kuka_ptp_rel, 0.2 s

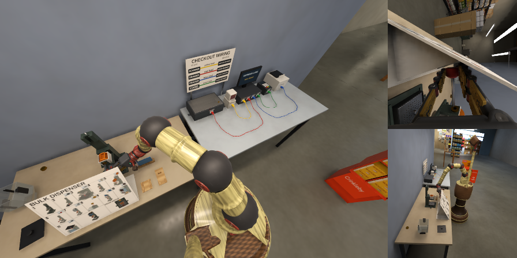R joints -37 38 41 76 97 71 -60, 397 603 918, -37 89 -25, -4 26 97, 34. Torso joints 236. Base. Camera 47 176 1717, 55 -17 -81, -29 -96 1

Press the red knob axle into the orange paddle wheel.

PTP_REL {A1 0.31, A2 0.33, A3 -0.50, A4 -0.49, A5 -1.00, A6 0.26, A7 0.82}
GRIP(0.4)
